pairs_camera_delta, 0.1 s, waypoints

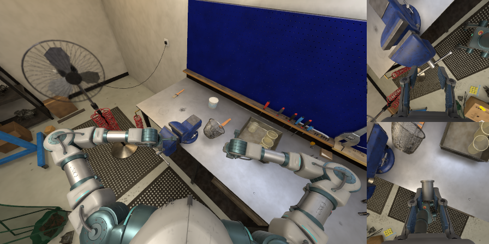R 265 171 734, 14 28 95, 94 27 -22, 23. L -128 136 747, 10 33 94, 5 94 -34, 48. Base. Head 8 50. Camera 952, 0 -64 -77

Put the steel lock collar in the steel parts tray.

R: position x=+34 y=-8 z=+30 rotation rx=+0.6 ry=-0.2 rz=-0.1 grip=-22 | L: position x=+0 y=-1 z=+1 rotation rx=-0.1 ry=+0.0 rz=+0.0 | base forward=+0 left=+0 turn_left=+0.0 | head pan=-0.7 tilt=+0.1
